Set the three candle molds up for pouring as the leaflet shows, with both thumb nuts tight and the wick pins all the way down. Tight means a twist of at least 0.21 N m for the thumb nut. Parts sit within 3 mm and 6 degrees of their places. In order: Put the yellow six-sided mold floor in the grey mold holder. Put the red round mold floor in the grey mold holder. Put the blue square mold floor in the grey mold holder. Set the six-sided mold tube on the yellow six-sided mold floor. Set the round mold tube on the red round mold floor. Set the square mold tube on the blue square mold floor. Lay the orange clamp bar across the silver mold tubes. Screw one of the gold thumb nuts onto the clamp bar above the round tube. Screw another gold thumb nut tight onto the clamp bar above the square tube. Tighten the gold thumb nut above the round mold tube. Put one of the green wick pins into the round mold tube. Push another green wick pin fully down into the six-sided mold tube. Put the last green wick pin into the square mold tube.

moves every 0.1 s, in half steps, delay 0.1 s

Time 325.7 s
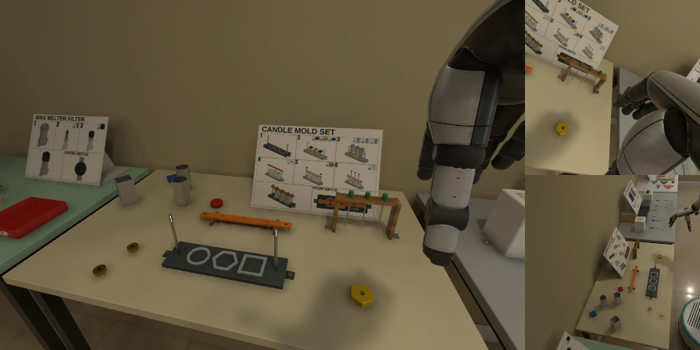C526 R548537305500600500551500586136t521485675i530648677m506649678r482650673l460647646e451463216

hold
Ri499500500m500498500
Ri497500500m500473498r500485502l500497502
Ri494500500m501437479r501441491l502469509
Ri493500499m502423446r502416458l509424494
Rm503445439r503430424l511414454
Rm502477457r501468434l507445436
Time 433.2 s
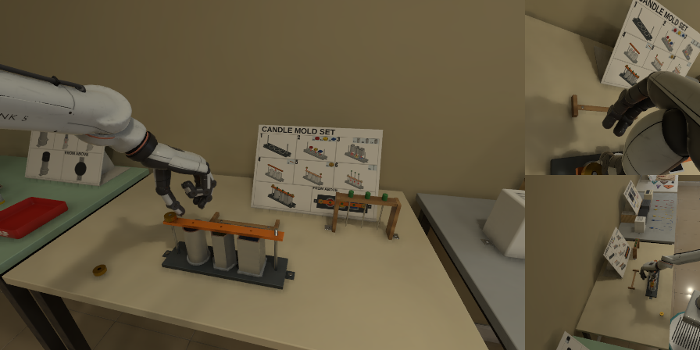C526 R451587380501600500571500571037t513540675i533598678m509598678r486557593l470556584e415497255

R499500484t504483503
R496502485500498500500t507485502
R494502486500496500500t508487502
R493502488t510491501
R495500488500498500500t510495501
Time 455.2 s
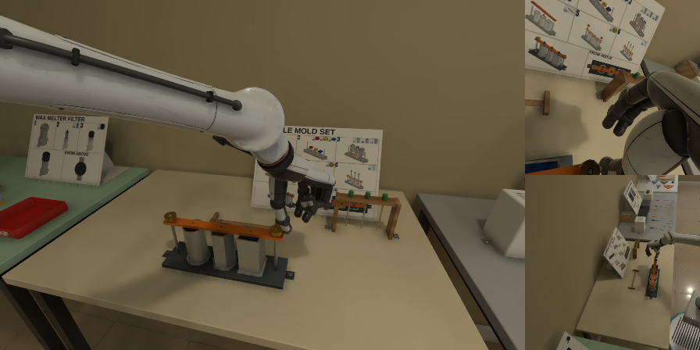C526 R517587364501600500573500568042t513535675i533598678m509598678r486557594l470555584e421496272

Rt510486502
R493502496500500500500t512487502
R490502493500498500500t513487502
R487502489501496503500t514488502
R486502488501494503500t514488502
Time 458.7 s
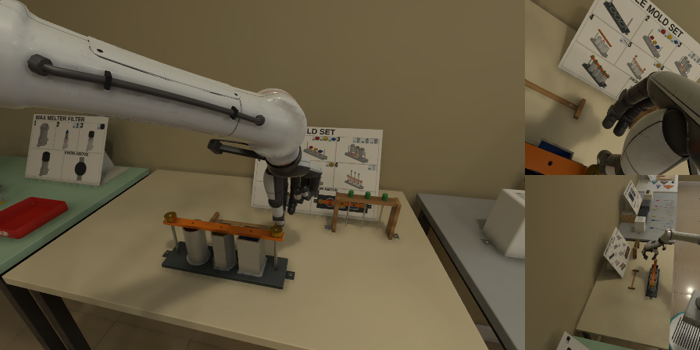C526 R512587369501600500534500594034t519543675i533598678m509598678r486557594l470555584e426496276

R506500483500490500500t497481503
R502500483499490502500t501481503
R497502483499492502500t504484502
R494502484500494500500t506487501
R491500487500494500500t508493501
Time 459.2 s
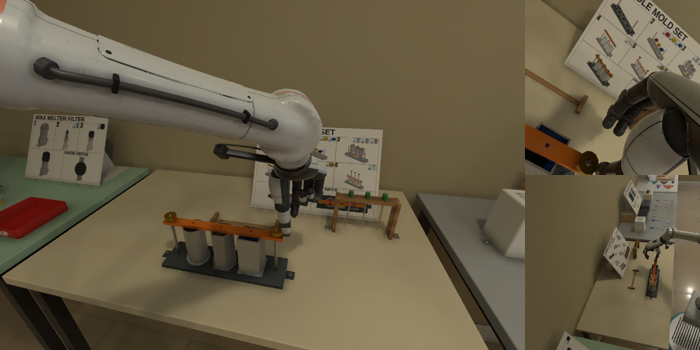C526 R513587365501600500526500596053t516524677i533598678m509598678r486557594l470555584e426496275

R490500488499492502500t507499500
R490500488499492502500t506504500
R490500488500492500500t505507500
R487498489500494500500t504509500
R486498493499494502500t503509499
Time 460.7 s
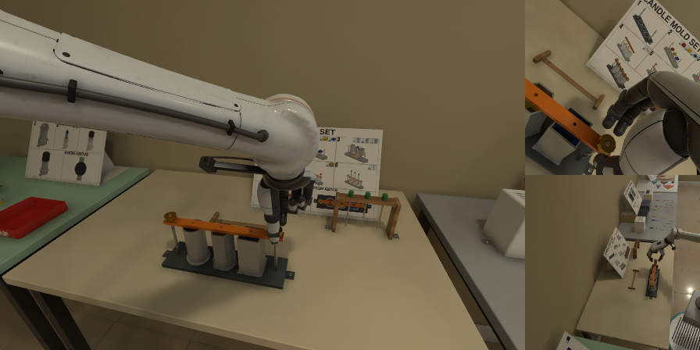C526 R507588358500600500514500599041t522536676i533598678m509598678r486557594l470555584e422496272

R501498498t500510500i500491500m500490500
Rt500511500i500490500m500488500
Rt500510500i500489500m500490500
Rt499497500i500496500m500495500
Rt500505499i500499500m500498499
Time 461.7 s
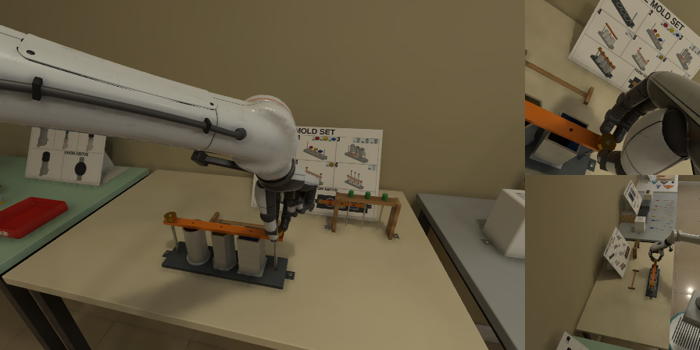C526 R507588357499600500544501590019t520546676i534586677m508585677r486557589l470557580e416496269

R499498502499546497500r500501496l500501497
R499498502499544497500t507535487r500501496l500501497
R500498500499542497500r500501496l500501497
R500498500498540499500t509534488i497486495r500501496l500501497
R500498500498542499500t509533488i497487495m499485493r499501497l500501497
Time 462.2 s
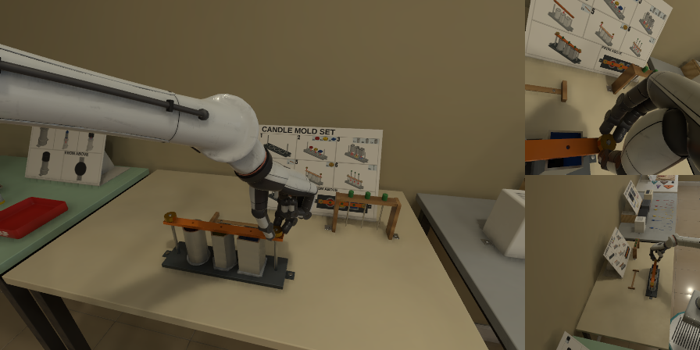C526 R507588358499600499576501565019t519546676i534586677m508586677r486558583l470558574e412496265

R500498500498546499500t509532488r499501497
R500498500498548499500t509531489m500485494r499502498
R500498500498554499500
R500498500498560499500t509532488i497486495r500502499
R500500500498568499500
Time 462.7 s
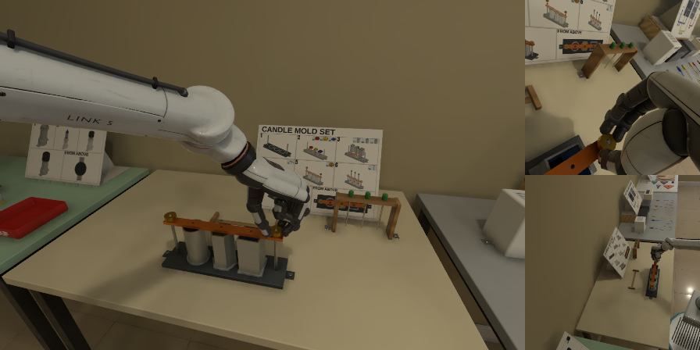C526 R507588358499600500598501522019t519546676i534586677m509586678r486560580l469559573e415496266

R500498500498574499500
R500498500498558499500t511531489m498484493
R500500500497528501500
Rt514530489i497488496m499483492
hold
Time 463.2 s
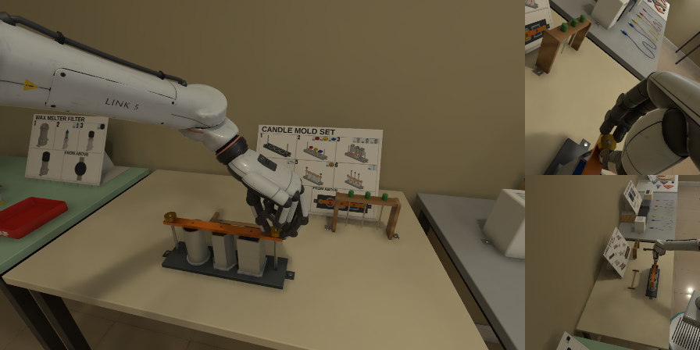C526 R507588358500600500599500483018t517546676i534585677m508586678r486561580l469559572e420496274

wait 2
R501498498t510522494i498491497m499488495
R501496498501500498500t503506499i499497499m500497499
Rt500499500i500501500m500501500
Rt500499500i500502500m500502500
R500498500t501499500i500502500m500502500
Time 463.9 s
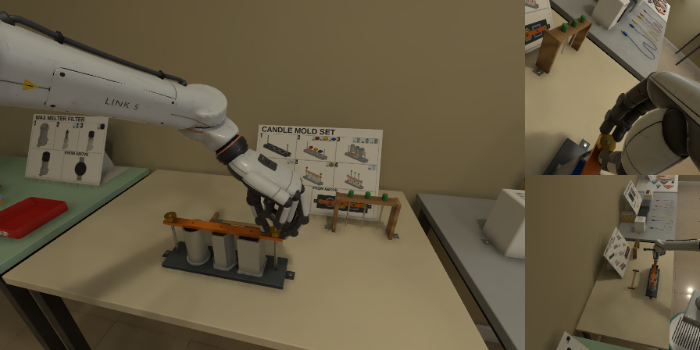C526 R507587358500600500599500484022t516544676i534587678m509588678r486561580l469559572e420496274

R500498500500496500500t501499500i500502500m500502500
R501500498500464500500t502495500i500506500m500506500r500499502l500499502
R499500497500430500500t503493500i500506501m500507500r500499505l500499504
R499496497500426500500t503495500i500505500r500498505l500498504
R499496497503438499500r500498509l501498508
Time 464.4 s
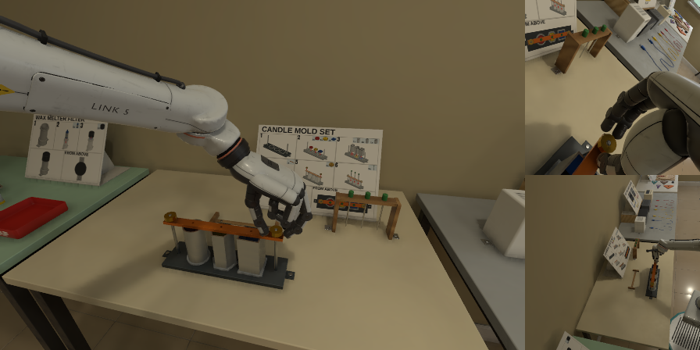C526 R507588358500600499598500518035t519538676i534594678m509595678r486559583l469558575e416496267

R501498498503444499500t502500500
R501498498503450499500i500501500r500500505l501499506
R501498498503456499500t501501500r500500503
R502498496503460499500r500500503
R502496496502460501500l500500501
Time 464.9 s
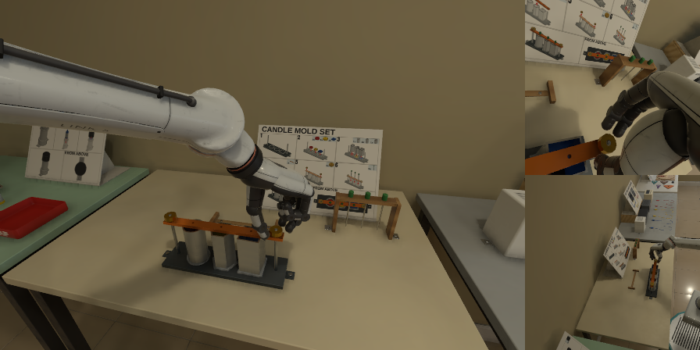C526 R507588358501600499578500562037t521537676i534595678m509596678r486558592l470556584e412496264

R501498498502460501500
R501498498502458501500
R501498498502456501500
R500500500504454502500
R500498500504450502500
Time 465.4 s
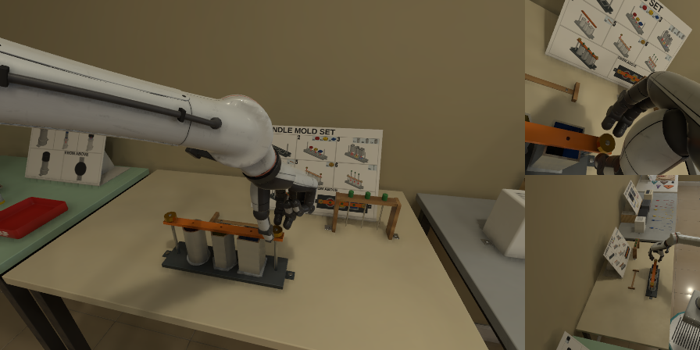C526 R507587358501600499547500588037t521537676i534595678m509596678r486558594l469556584e416496268

R500498500502446501500
R502498501502440501500
R501500498501434503500
R501500498501426503500
R500500500499418502500
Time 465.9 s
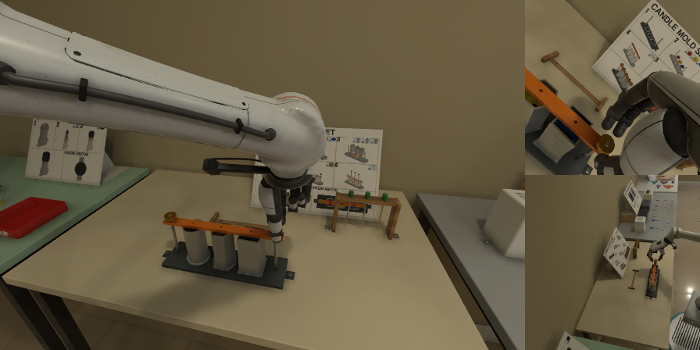C526 R507587358502600500491500600037t521538676i534595678m509596678r486558594l469556584e430497276

R502500501499432502500
R502500501500464504500
hold
hold
R496500498
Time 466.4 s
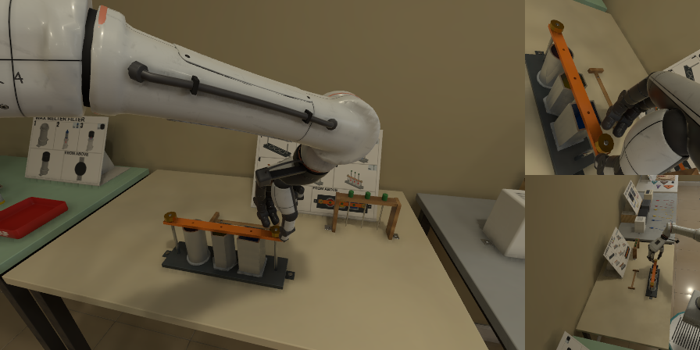C526 R507587358501600501454499589037t521538676i534595678m509596678r486558594l469556584e439499282

R496502498t500504500i500496500m500494499
R497504496498500499500t500510500i500491500m500488499
Rt500511500i500489500m500488499
R498500499497500501500t500502500i499499500m500499500l501500500
R498500499t501511496i499498498m500497497r500500497l501500498
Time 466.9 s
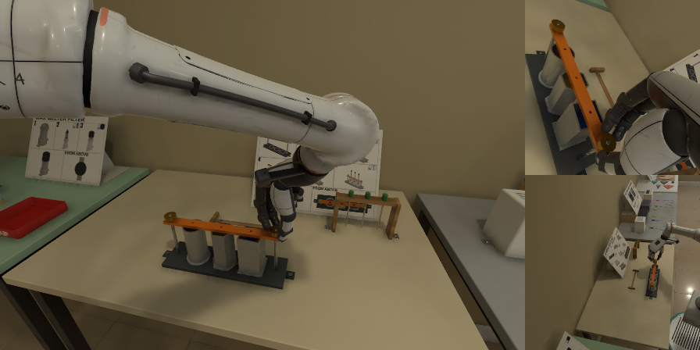C526 R507588358500600500454500589022t521544677i534587678m509587678r486558594l469556584e439499282

Rt503525490i498492496m499491494r500500496l501501496
R498500499500514500500t504534487i498486495m499486493r500500496
R497498501500542500500t504531488m499486494r500500496l501501496
R497496501501564498500t505532488i497485495m500485494r500500496l501501497
R497496501501574498500r500501496l501501497
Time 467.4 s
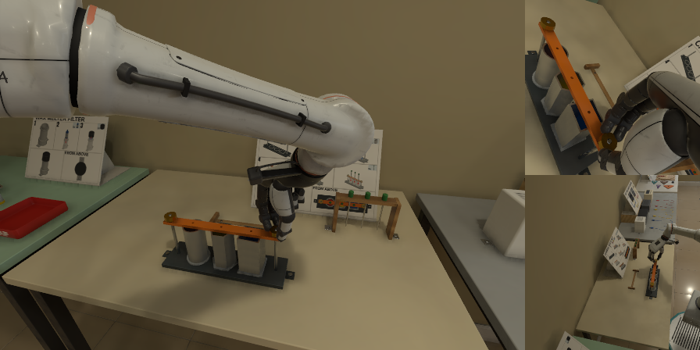C526 R507589357499600498473501596019t518547675i534587677m508587676r486558588l470557579e432497278

R500496500503562499500t510532488r500501496l500501497
R500496500504532497500t513532488i497487496r499501496l500500497
Rr499501496l500501497
hold
Rt515532488r500501497l500501497
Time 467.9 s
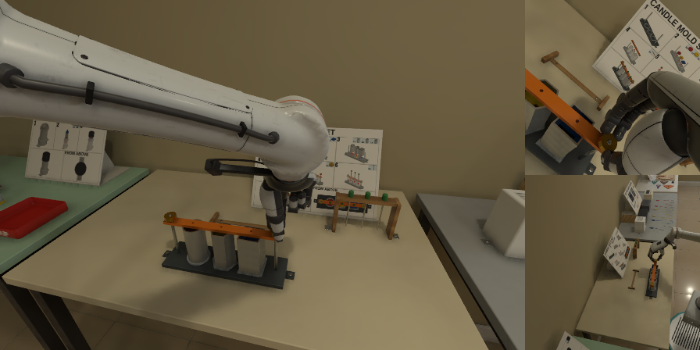C526 R507589357499600500508500600019t514547675i533586677m509587677r486559582l469558574e424496273

R500498500498512499500
R500498500498538499500t516532488m498484493r500502498
R500496500501546498500
R500496500501528498500
hold
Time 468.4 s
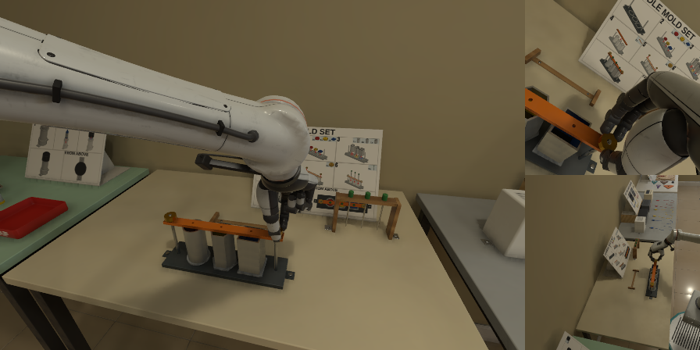C526 R507588357499600500530501595018t516547675i534586677m508586676r486560579l469559572e419496270

Rt515532488i497486495m500486494
hold
R500498500500508500500
R500498500500522500500t516533488i497485495
R500498500500532500500
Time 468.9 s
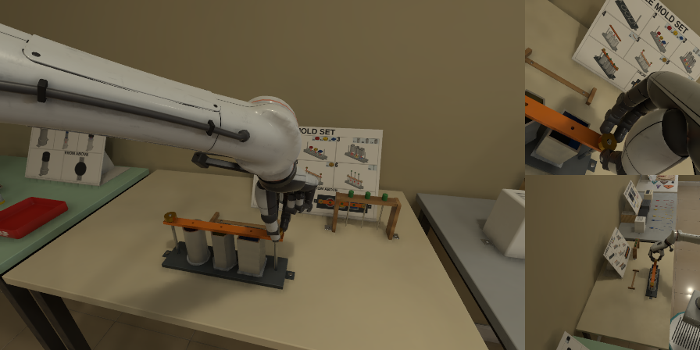C526 R507588357499600499535501594018t516547675i534586677m508586676r486561579l469559572e417496269

R500498500500534500500
R500498500498526499500t517532487i496485494
R500498500499514497500
hold
Rt518533487i496484494
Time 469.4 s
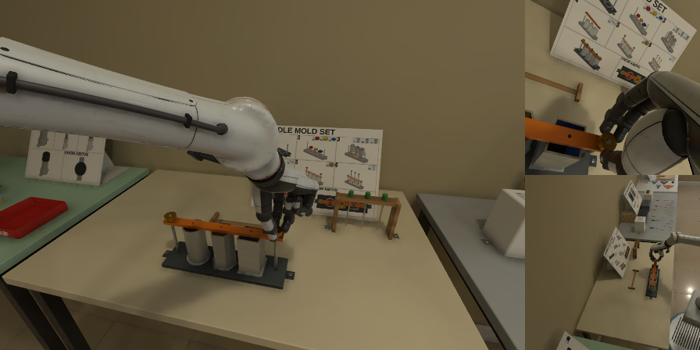C526 R507588357500600500553501585018t516547675i534587677m508585676r486561579l469559572e414496267

R499498502
Rt510518494i498490497m500493497
R496494503t500502500i500499500m500501500
Rt499499500i500501500m500502500
R497494501t500499500i500501500m500502500
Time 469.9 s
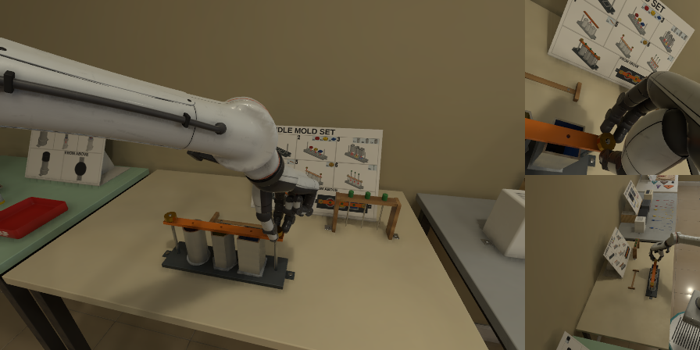C526 R507588357500600499553501585021t516545676i534588677m508586676r486561579l469559572e414496267

Rt501499500i500502500m500502500
Rt501499500i500503500m500502500
Rt503494500i500506500m500507500r500498503l500499502
Rt505493500m501508501r500497509l501497507
Rt504494501m501506501r500499507l500498505
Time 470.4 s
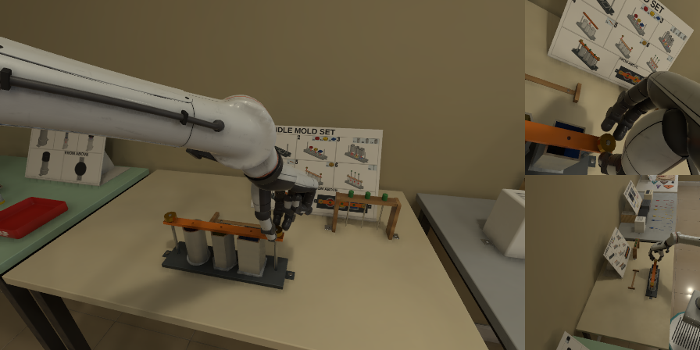C526 R507588358500600499554501584033t519539676i534594677m508594677r486558583l469558575e414496267

Rt502498501m501502501r500499504l501497505
Rt501500501r500500503l501499506
R500490500
R500472500i500500501r500500503l500501504
R488456501500496500500r500500503l500500502
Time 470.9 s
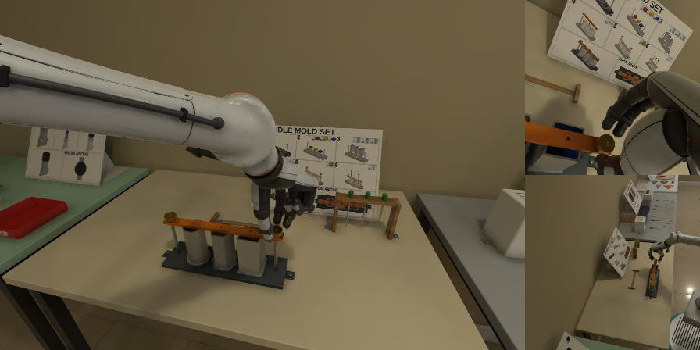C526 R507585358500600499554500584037t521537677i534595678m509596678r486558590l470555583e414496266

R469454505500488500500r500500503
R448458510500480500500r500500503
R425468517500474500500r500499502
R410478520500470500500
R401486521499468502500
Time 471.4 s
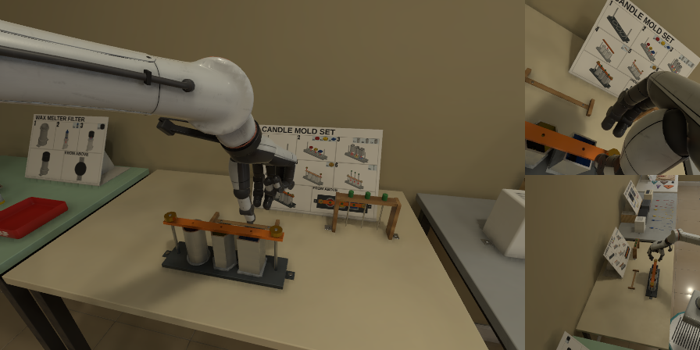C526 R491575361502600500536500593037t521537677i534595678m509596678r486557594l470555584e407497260

R403492521501468503500
R403496521501468503500
R403502521500470504500
R404508520500470504500
R403512521500468504500
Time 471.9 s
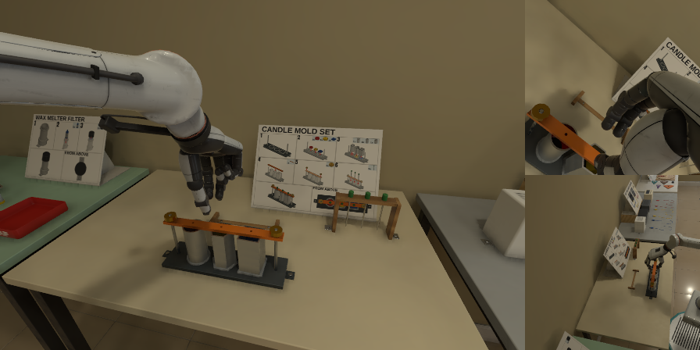C526 R464575368502600499507501600037t521537677i534595678m509596678r486557594l470555584e405498252

R404518522501468503500
R413528520501470503500
R425536517500474504500
R447542512500480504500
R473546505503488504500
